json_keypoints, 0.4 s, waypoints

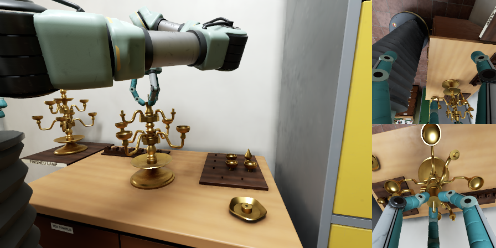R 362 -401 1170, 0 1 -100, 95 30 0, 19, tips 0 -17 146, 16 8 145, -16 7 145. L 429 73 1153, -14 -28 -95, 99 4 -15, 142, tips 0 82 147, 71 -41 147, -71 -41 147. Base. Camera -234 -348 1198, 94 -28 -18, -29 -96 -2
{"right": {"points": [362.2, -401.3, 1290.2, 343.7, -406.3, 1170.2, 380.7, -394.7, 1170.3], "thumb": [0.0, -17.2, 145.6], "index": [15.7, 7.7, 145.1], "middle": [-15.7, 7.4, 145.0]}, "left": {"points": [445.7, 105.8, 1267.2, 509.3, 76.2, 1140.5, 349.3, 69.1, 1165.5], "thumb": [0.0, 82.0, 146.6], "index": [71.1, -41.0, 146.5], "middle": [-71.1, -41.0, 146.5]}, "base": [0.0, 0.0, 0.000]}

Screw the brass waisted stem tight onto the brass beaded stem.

{"right": {"points": [362.4, -401.5, 1290.3, 343.2, -410.1, 1170.2, 381.4, -391.2, 1170.3], "thumb": [0.0, -20.0, 145.7], "index": [18.0, 8.6, 145.2], "middle": [-18.2, 8.5, 145.2]}, "left": {"points": [445.6, 106.3, 1267.1, 509.2, 76.2, 1140.6, 349.2, 69.4, 1165.5]}, "base": [0.0, 0.1, 0.001]}
